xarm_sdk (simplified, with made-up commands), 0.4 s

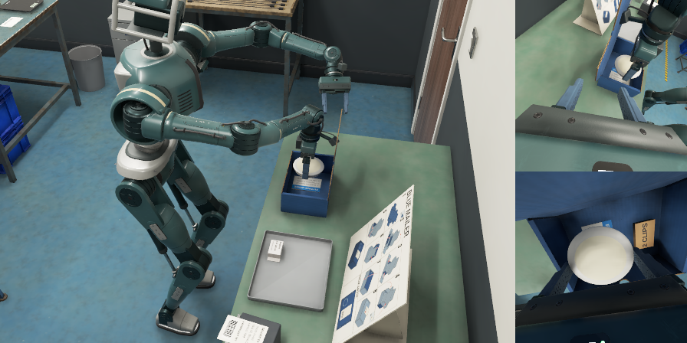R 519 35 893, -1 0 -100, 1 -100 0, 106. L 587 225 1008, 18 -78 -61, -98 -22 -1, 64. Base. Camera 667 -1405 2080, -17 74 -65, 98 22 -1
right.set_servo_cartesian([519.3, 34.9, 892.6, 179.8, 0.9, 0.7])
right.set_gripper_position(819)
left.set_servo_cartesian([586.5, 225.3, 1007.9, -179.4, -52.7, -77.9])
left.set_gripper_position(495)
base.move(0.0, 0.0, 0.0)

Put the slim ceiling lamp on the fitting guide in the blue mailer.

right.set_servo_cartesian([519.6, 33.9, 832.6, 179.9, 0.6, 0.7])
right.set_gripper_position(746)
left.set_servo_cartesian([586.6, 224.9, 1008.0, -179.4, -52.7, -78.0])
